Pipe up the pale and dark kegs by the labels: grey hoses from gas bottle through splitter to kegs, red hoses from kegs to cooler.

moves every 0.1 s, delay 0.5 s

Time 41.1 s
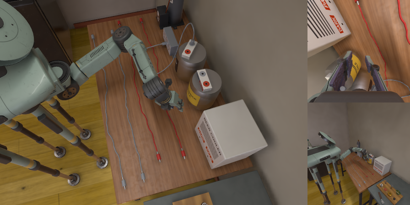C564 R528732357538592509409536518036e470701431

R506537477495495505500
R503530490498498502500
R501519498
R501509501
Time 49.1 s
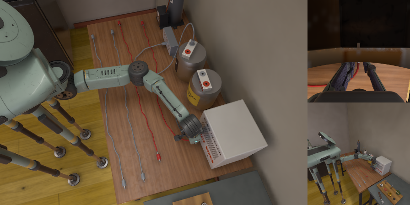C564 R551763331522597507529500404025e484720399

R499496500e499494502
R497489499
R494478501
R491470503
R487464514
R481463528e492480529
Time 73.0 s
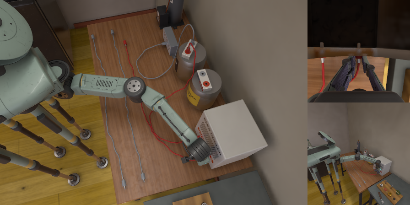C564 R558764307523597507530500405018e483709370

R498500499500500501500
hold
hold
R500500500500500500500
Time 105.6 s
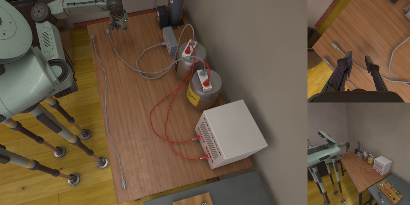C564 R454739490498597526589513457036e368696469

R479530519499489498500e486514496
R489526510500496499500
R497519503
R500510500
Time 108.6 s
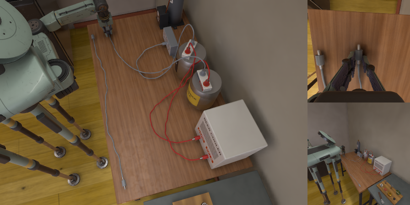C564 R428771512497599512596500528018e350717464

R500483500
R503472499500501500500
R507465495500504500500
R518468487500510500500e509483503
R529477479500517500500e515485506
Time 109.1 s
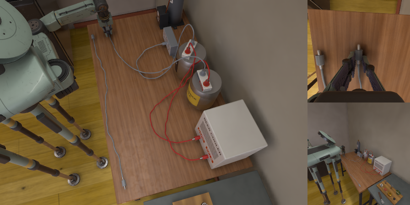C564 R428771512497599512596500528018e350717464

R541487471500526501500e522492510
R550494466500533500500e526498512
R554501463499536500500e532503514
R556505462499537500500e535505514
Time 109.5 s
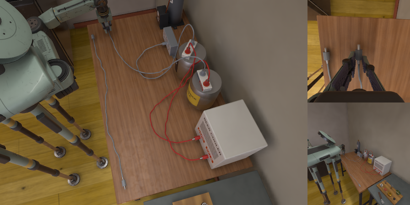C564 R430760512497599512597499526018e351712465

R556508462500537500500e538506513
R557509462500538499500e542507512
R557510465500537499500e544507510
R557511467499537499500e549508508
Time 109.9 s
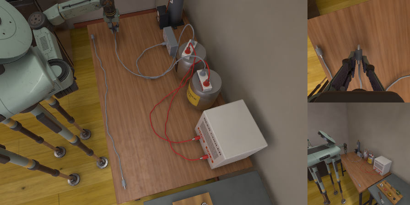C564 R446753500501599513600500491018e359708468

R558512470500536499500e552508505
R559512475500534499500
R554511484500525500500
R547510493500516499500
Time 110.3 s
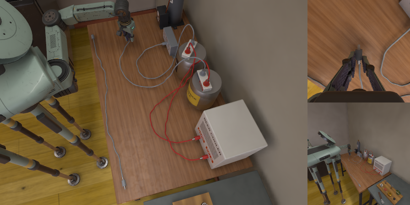C564 R469756484507599510580501440018e376710474

R536508499500508499500
R523506503
R510503504
hold
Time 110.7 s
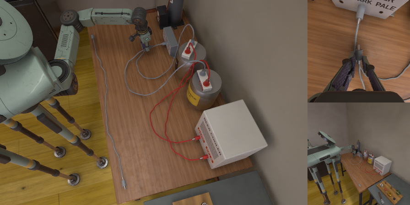C564 R494761471511599505539500408018e398714476

hold
hold
hold
hold
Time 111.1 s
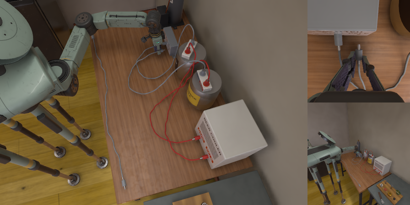C564 R510765470511599502525500403018e413716474

R506499501e504496499
R511499502
R512500502
R511501503
R510499503501500499500
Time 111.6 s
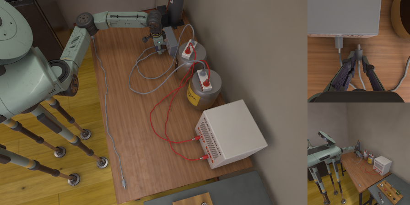C564 R510765470512599503525500403018e414717474

R509498502501500498500
R512498503501500496500
R515498504501500495500
R518497504502500494500
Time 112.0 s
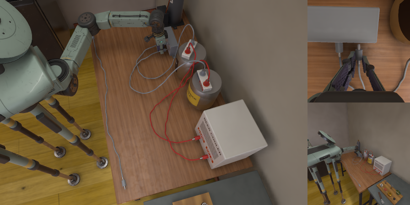C564 R514765471512599502525500403018e417716474

R520497504502500493500
R519495504
hold
R514493503502499494500
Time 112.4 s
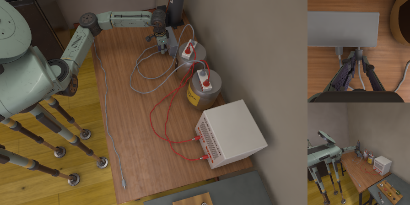C564 R515765471510599502525500403018e419716473

R511493502502499496500
R508494501501500497500
R506494501
hold
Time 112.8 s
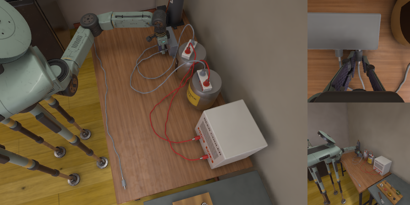C564 R516766471510599502524500403018e420717473

R506494500501500497500
hold
hold
R504495500
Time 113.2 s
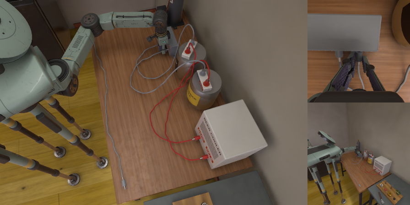C564 R516766471508600503525500403018e421716473

R501496499501501495500
R496497498501501495500e484500504
R490499497500501496500e483498504
R486503496500500498500e483501504
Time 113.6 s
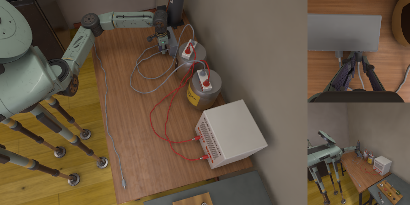C564 R516766471508600502525500403018e421716473

R485506496500500499500
R486506495
R487508495
R490508497
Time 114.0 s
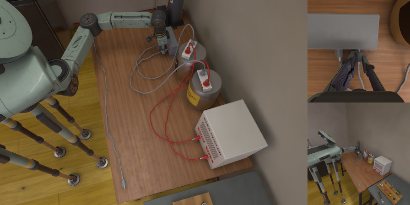C564 R515765471513599503524500403018e418716473

R494507498
R497506499
R499504500
R500503500
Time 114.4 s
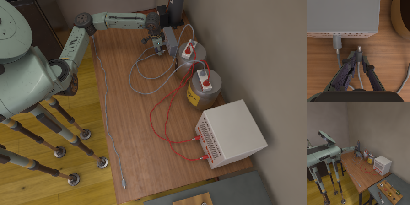C564 R509767469515599504524500403018e411718475

R500503500500500500510
hold
hold
hold
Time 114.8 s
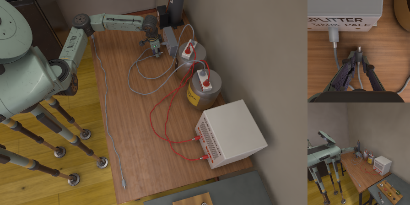C564 R506770468515599503524500403018e408719476

hold
hold
hold
hold
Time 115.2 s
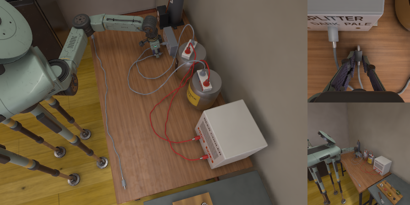C564 R506771468515599503524500403023e408720476

hold
hold
R499499501499499502500
R499498502499497503500
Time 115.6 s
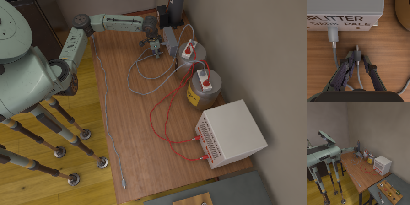C564 R506771468515599504524500403027e408720476

hold
hold
hold
R500499500500500500482
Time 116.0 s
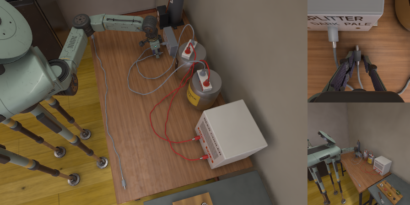C564 R506771468515599503524500403027e408720476

hold
hold
hold
hold
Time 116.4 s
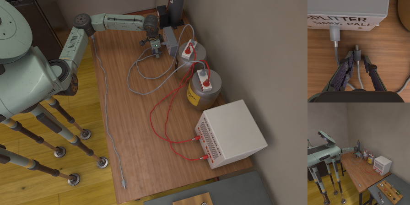C564 R506770469512599503527500404028e409719475

hold
hold
hold
R499500500500500500510
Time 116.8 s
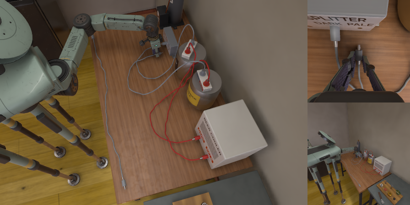C564 R506770469512599503527500404019e409719475

R499500500500500500507
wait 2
R500501500
R499502500
R499503500
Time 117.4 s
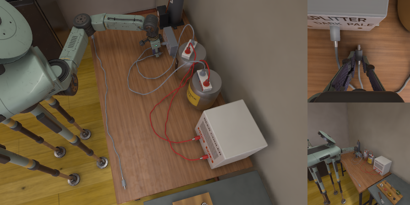C564 R506770469512599503527500404018e409719475

hold
hold
R500500500500500500485
hold
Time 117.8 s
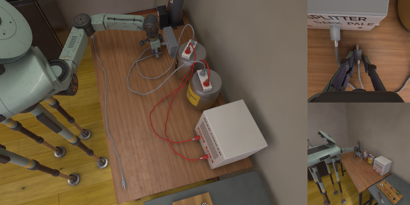C564 R506770469512599503527500404025e409719475

hold
hold
hold
hold
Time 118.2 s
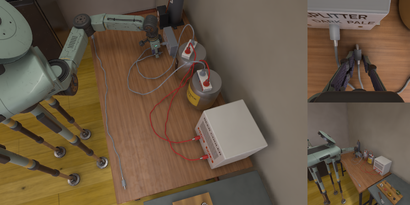C564 R506771469512599503527500404025e409719475

hold
hold
R503497500
R506494501
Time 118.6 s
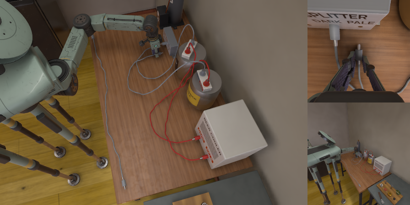C564 R506771469512599503527500404018e409719475

R511490503500501500500
R514488504500502500500
R513489503
R509493502
R504496501
hold
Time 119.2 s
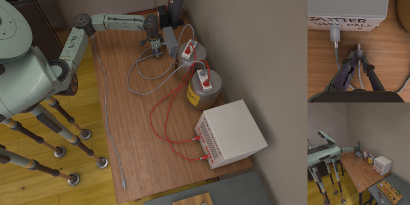C564 R507769469512599503527500404018e410719475

R500500500
R500500500500501500500
hold
R500500500
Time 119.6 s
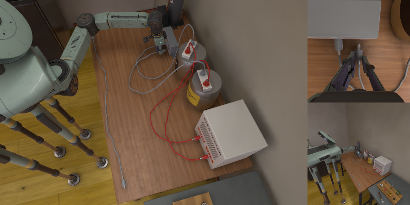C564 R512765470512599503525500403018e415717474

hold
hold
R503501501
R505501501
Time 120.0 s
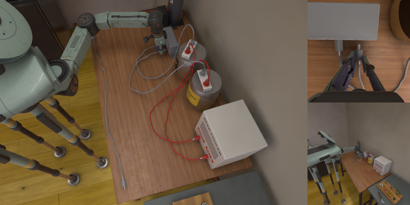C564 R512765470512599503525500403018e415717474

R506501501
R506500501
R505500501
R504500501
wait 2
